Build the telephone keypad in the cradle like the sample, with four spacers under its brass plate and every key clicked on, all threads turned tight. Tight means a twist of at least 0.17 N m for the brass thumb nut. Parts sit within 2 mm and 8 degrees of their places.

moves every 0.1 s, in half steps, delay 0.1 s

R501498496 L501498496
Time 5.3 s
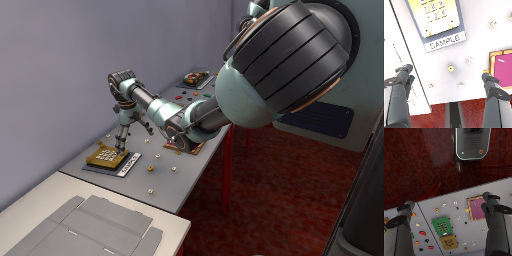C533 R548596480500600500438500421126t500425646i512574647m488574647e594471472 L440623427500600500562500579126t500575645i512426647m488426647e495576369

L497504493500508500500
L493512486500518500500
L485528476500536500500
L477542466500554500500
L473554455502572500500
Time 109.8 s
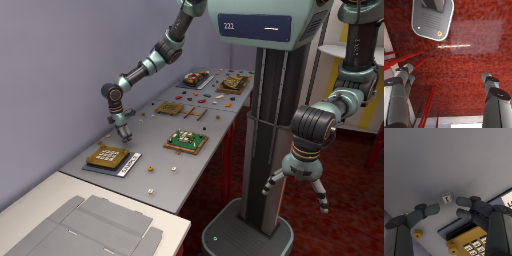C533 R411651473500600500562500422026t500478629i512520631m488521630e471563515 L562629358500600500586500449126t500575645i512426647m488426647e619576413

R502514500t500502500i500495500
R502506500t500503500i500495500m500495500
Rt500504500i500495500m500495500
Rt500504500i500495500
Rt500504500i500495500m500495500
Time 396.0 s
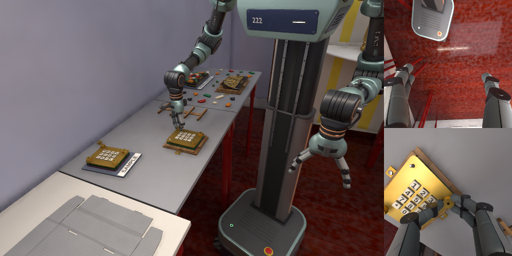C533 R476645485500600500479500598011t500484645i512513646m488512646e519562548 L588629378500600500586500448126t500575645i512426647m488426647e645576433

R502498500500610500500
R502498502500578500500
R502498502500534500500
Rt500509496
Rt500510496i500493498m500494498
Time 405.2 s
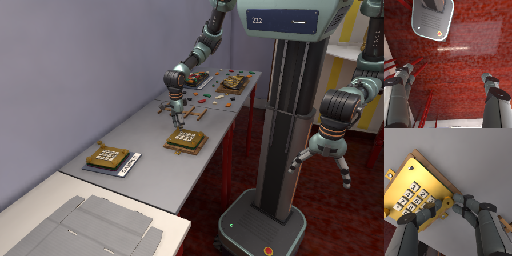C533 R476644485500600500444500583020t500480645i512518646m488516646e519562548 L588629378500600500586500448126t500575645i512426647m488426647e645576433

R502498500500388500500
R502498500500386500500
R500500500500386500500
R500500500500390500500
R502498498500388500500
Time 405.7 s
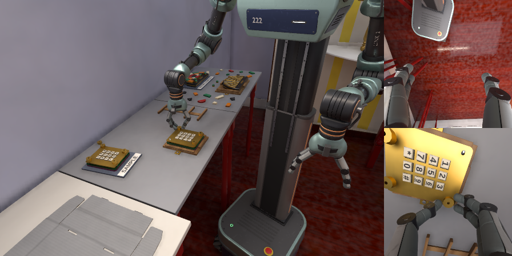C533 R476644485500600500400500491022t500480645i512519646m488518646e519562548 L588629378500600500586500448126t500575645i512426647m488426647e645576433

R502498498500386500500
R502498500500386500500
R500498500500388500500
R500498500500386500500
R500498500500390500500
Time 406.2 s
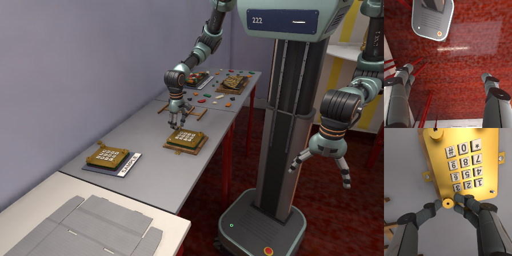C533 R477644485500600500451500413022t500480645i512519646m488518646e519562548 L588629378500600500586500448126t500575645i512426647m488426647e645576433

R502500500500388500500
R502500500500386500500
R502498500500388500500
R500498500500388500500
R500498500500386502500
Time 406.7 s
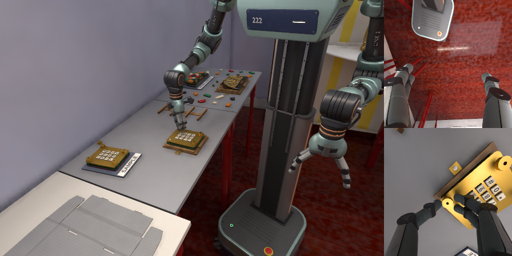C533 R477644485500600500560500420022t500480645i512519646m488518646e518562548 L588629378500600500586500448126t500575645i512426647m488426647e645576433

R502498498500386502500
R502498498502386500500
R502498500502390500500
R502498500500386500500
R502500500500388500500
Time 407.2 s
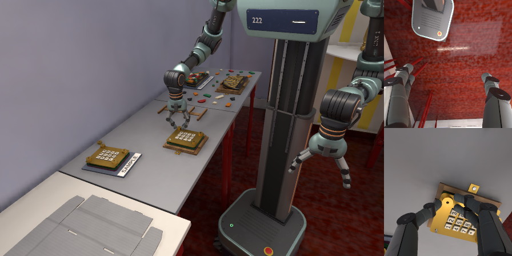C533 R477644485500600500599500514022t500480645i512519646m488518646e519562548 L588629378500600500586500448126t500575645i512426647m488426647e645576433

R500500500500386500500
R500498500500420500500
R500498500500466500500
hold
hold
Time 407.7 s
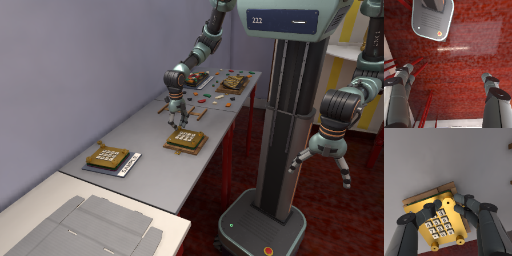C533 R476644485500600500567500574022t500480645i512519646m488518646e519562548 L588629378500600500586500448126t500575645i512426647m488426647e645576433

Rt500501500i500499500
R502500498500502500500t500504500i500496500m500497500
R502502500500504500500
R502502500t500504500i500496500
R502502500500502500500t500499500i500496500m500497500
R502502500500506500500t500499500i500496500m500497501
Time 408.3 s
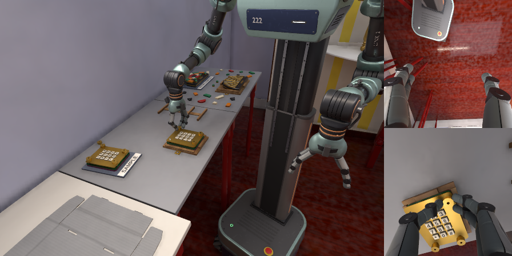C533 R476644485500600500569500572016t500483645i512515646m488516646e519563547 L588629378500600500586500448126t500575645i512426647m488426647e645576433

R502502500500516500500i500501500m500497501
R502500500500532502500m500496500
R500500500500566502500m500495500
R502498500500596500500m500494500
R502498500500610500500t500508498i500495499m500495498
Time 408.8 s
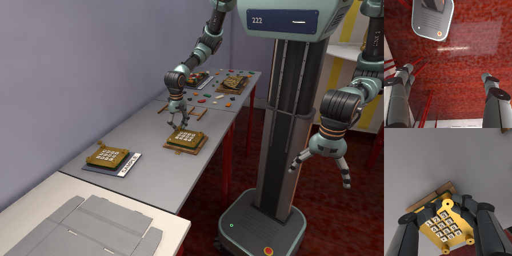C533 R476645485500600500591500541016t500481646i512516646m488512647e520563547 L588629378500600500586500448126t500575645i512426647m488426647e645576433

R500498500500612500500t500517494i500488496m500490495
R500498500500614500500t500525488i500481492m500484491
R502498500500614500500i500484493m500483491
R504498501498612500500t500517492i500488495m500487494
R504498499498610500500t500519492i500486495m500486494
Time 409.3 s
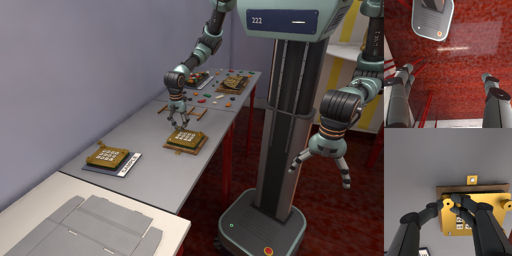C533 R476645485500600500580500440010t500485645i512512646m488510646e519563547 L587629378500600500586500448126t500575645i512426647m488426647e645576433

R504498499500614500500t500517492i500487495m500487494
R502498498500612500500t500519491i500486494m500485493
R502498498500612500500t500523489i500483493m500482492
R502498498500614500500t500524488m500482491
R502498498500614500500t500522489i500484493m500483492
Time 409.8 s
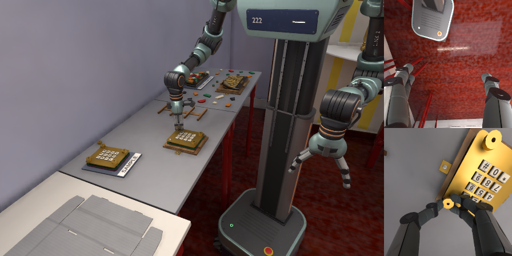C533 R476645485500600500486500401010t500484645i512512646m488510646e520563547 L588629378500600500586500448126t500575645i512426647m488426647e645576433

R500496498500612500500t500523489i500484493
R500496498500592500500t500521490m500484493
R500498498500550502500t500517492i500488495m500487494
Rm500487495
hold
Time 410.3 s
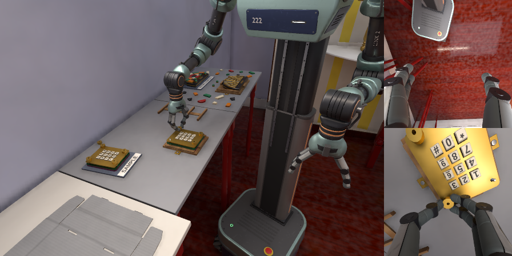C533 R476645485500600500421500438010t500484645i512512646m488510646e520563547 L588629378500600500586500448126t500575645i512426647m488426647e645576433

R502498500t500518492i500487495m500486494
R502498500500516500500t500517492i500488495m500487494
R502498500500554498500t500517493
R502498500500572500500
R502498500500544500500
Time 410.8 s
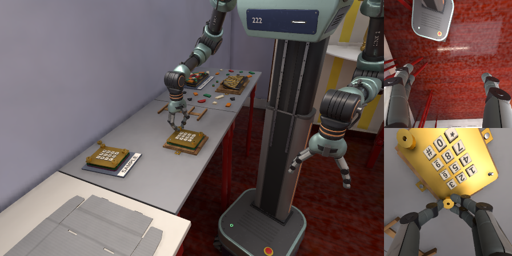C533 R476645485500600500411500454010t500484645i512512646m488510646e519563547 L588629378500600500586500448126t500575645i512426647m488426647e645576433

hold
R500498500500502500500t500519491i500486494m500485493
Rt500522489i500484493m500483492
Rt500524488i500482492m500481491
R502498500500510500500
